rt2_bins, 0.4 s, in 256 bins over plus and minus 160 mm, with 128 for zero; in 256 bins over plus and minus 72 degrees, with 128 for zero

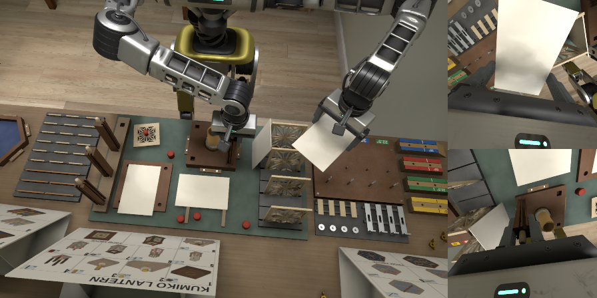R 419 90 995, -1 0 -100, -1 -100 0, 24. L 400 354 1058, 0 0 -100, -67 -74 0, 103. Base. Camera 822 78 1746, -45 -1 -89, -8 100 3

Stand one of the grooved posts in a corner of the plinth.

0 128 128 134 128 128 128 168 128 128 128 128 128 128 42 128 128 128
